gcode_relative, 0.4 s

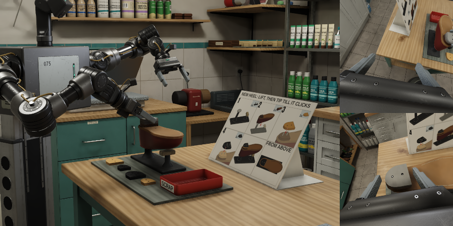R 524 72 171, 35 74 -57, 91 -42 0, 86. L 420 422 279, 66 -17 -73, -36 -93 -10, 110. Camera 1592 -1290 466, -57 81 -16, 82 58 0

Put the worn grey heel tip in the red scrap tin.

T1 G91 G1 X0.2 Y0.0 Z-0.4 A0.0 B0.0 C0.0 S52.0
